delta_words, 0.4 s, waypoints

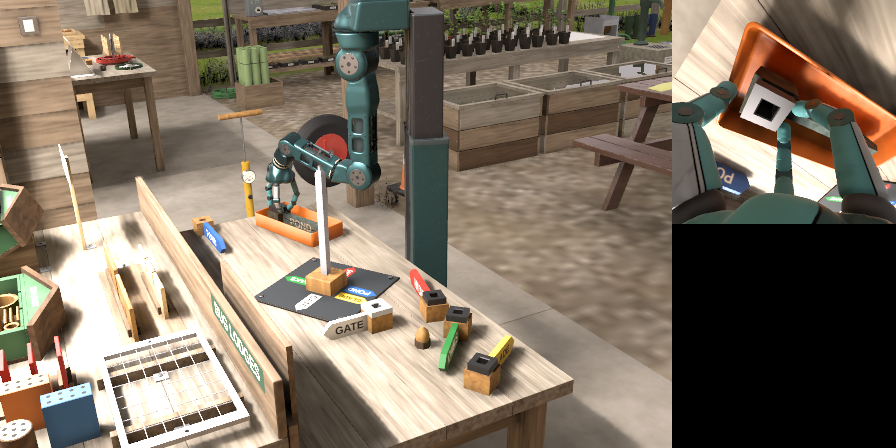R -221 824 2216, 1 100 0, 69 0 -72, 55, tips 0 -68 153, 17 10 153, -17 10 153. Base. Camera 892, -2 38 93, 100 5 0

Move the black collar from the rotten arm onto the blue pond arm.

R right 0 close 31t500529500i493496500m507496500 B500500500
